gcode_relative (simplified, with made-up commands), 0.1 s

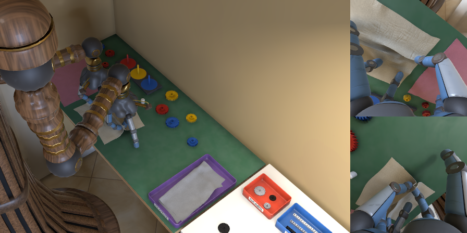R 401 103 815, 1 -1 -100, -100 -8 -1, 0, tips 0 1 176, 115 0 177, 0 21 176, -116 0 177. L 352 291 810, -1 0 -100, -100 -1 1, 51, tips 0 36 179, 146 0 157, 0 -35 179, -146 0 157. Base. Camera 47 -1104 2297, 29 59 -75, 91 -41 3

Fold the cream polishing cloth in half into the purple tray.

T1 G91 G1 X0.0 Y0.0 Z0.0 A0.0 B0.0 C0.0 S0.0
T2 G91 G1 X0.2 Y-0.2 Z-2.0 A0.0 B0.0 C0.0 S51.7
